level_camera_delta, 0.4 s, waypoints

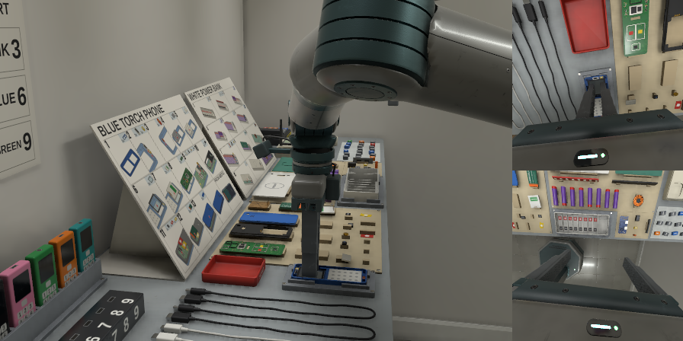R 355 179 1391, 0 100 0, 31 0 95, 128. L 86 388 836, 0 100 0, 22 0 98, 14. Base. Camera 412, 0 26 97, 100 1 0

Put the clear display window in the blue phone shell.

R500500500 L503501497500499500499 B500500500
